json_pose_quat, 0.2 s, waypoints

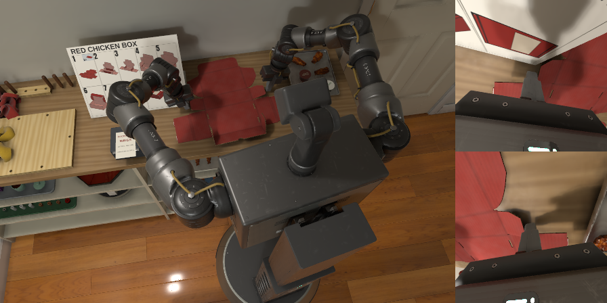R 596 -185 30, 1 21 -98, -8 -97 -21, 0. L 628 174 31, 6 -22 -97, -10 -97 21, 0. Base. Camera -205 249 1226, 43 -13 -90, -33 -94 -3
{"right": {"position": [0.596, -0.185, 0.030], "rotation": [0.105, -0.994, 0.043, -0.002], "gripper": 0.000}, "left": {"position": [0.628, 0.174, 0.031], "rotation": [0.109, 0.992, -0.048, 0.037], "gripper": 0.000}, "base": [0.000, 0.000, 0.000]}

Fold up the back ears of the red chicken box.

{"right": {"position": [0.596, -0.184, 0.015], "rotation": [0.146, -0.988, 0.045, -0.007]}, "left": {"position": [0.628, 0.173, 0.015], "rotation": [0.148, 0.987, -0.050, 0.038]}}
